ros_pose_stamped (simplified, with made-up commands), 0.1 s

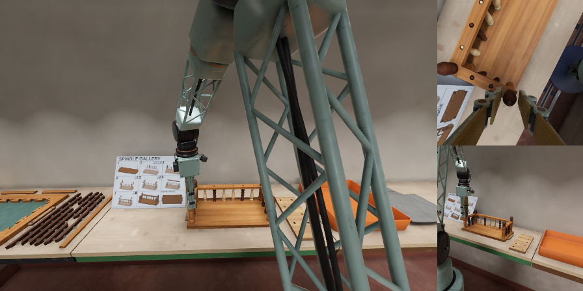R 633 99 1004, 0 0 -100, -100 4 0, 39. Base. Head -21 20. Camera 67 177 1482, 88 -34 -34, -36 -93 0
pose: {position: {x: 0.6327, y: 0.0995, z: 1.0043}, orientation: {x: -0.694, y: 0.720, z: 0.001, w: 0.001}}
gripper: {position: 0.0394}
base: {forward: 0.0000, left: 0.0000, turn_left: 0.000}
head: {pan: -0.366, tilt: 0.349}

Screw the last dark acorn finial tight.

pose: {position: {x: 0.6330, y: 0.0995, z: 1.0043}, orientation: {x: -0.811, y: 0.585, z: 0.001, w: 0.001}}
